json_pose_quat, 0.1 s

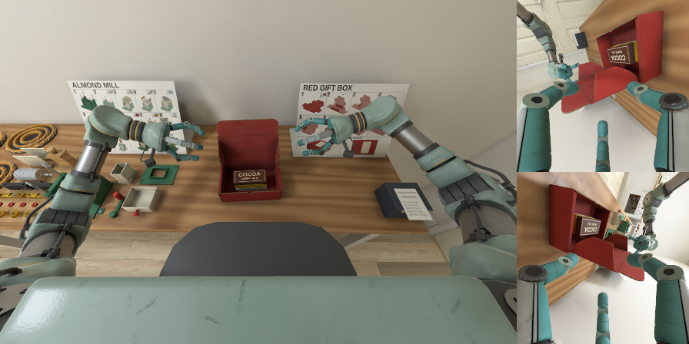R 507 -147 203, -5 90 -42, 24 42 87, 81, tips 0 -48 147, 42 24 147, -42 24 146. L 487 196 204, 5 -90 -43, -29 39 -87, 80, tips 0 48 146, 41 -24 147, -42 -24 146. Base. Head 0 55. Camera 98 0 616, 57 0 -82, 0 -100 0
{"right": {"position": [0.507, -0.147, 0.203], "rotation": [0.086, -0.089, -0.839, -0.530], "gripper": 0.081, "thumb": [0.000, -0.048, 0.147], "index": [0.042, 0.024, 0.147], "middle": [-0.042, 0.024, 0.146]}, "left": {"position": [0.487, 0.196, 0.204], "rotation": [0.056, 0.136, -0.833, 0.533], "gripper": 0.080, "thumb": [0.000, 0.048, 0.146], "index": [0.041, -0.024, 0.147], "middle": [-0.042, -0.024, 0.146]}, "base": [0.000, 0.000, 0.000], "head": [-0.002, 0.961]}

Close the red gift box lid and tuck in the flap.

{"right": {"position": [0.508, -0.146, 0.205], "rotation": [0.068, -0.070, -0.839, -0.536], "gripper": 0.080, "thumb": [0.000, -0.047, 0.147], "index": [0.042, 0.024, 0.146], "middle": [-0.041, 0.024, 0.146]}, "left": {"position": [0.484, 0.197, 0.200], "rotation": [0.045, 0.112, -0.841, 0.528], "thumb": [0.000, 0.047, 0.146], "middle": [-0.041, -0.024, 0.146]}}
